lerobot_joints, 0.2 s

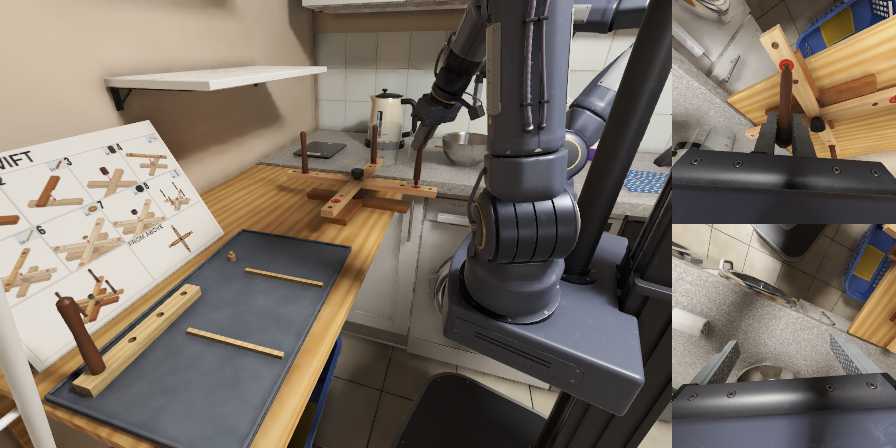R joints -17 -24 -22 106 -29 94 40, 240 -378 256, 0 0 -100, 72 70 0, 110. L joints -61 25 -2 105 -33 51 57, 347 -104 189, 41 -14 -90, 32 95 0, 16. Torso joints 529. Base. Camera 30 700 401, 52 -72 -46, -81 -58 -1
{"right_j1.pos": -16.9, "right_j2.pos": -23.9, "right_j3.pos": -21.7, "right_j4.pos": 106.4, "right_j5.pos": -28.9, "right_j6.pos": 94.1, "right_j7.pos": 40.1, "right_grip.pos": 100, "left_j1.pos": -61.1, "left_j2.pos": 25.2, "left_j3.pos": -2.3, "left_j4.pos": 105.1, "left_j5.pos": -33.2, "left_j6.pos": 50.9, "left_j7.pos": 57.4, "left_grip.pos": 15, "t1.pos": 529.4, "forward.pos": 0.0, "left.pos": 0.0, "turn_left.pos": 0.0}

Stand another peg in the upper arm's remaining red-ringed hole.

{"right_j1.pos": -16.9, "right_j2.pos": -23.9, "right_j3.pos": -21.7, "right_j4.pos": 106.4, "right_j5.pos": -28.9, "right_j6.pos": 94.1, "right_j7.pos": 40.1, "right_grip.pos": 100, "left_j1.pos": -61.1, "left_j2.pos": 25.5, "left_j3.pos": -2.4, "left_j4.pos": 105.7, "left_j5.pos": -33.4, "left_j6.pos": 50.3, "left_j7.pos": 57.8, "left_grip.pos": 0, "t1.pos": 529.4, "forward.pos": 0.0, "left.pos": -0.1, "turn_left.pos": 0.0}
